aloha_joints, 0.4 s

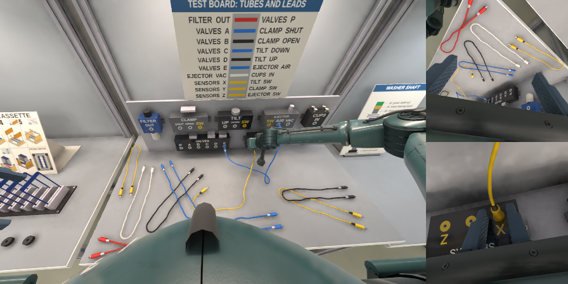R joints 85 40 -121 89 43 -41 81, 590 -234 69, 58 -1 -81, 0 100 -1, 28. L joints 93 117 -84 122 112 -85 -56, 266 436 284, 19 -33 -92, 88 47 2, 110. Torso joints 500. Base. Head -3 45. Camera 110 -4 591, 71 -4 -71, -5 -100 0
[1.630, 2.034, -1.465, 2.132, 1.949, -1.485, -0.978, 1.00, 1.492, 0.695, -2.107, 1.553, 0.748, -0.723, 1.409, 0.25, 0.500, 0.000, 0.000, 0.000, -0.051, 0.785]

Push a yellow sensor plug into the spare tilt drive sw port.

[1.630, 2.034, -1.464, 2.131, 1.951, -1.487, -0.978, 1.00, 1.573, 0.800, -2.127, 1.809, 0.690, -0.860, 1.508, 0.25, 0.499, 0.000, 0.000, 0.000, -0.053, 0.784]
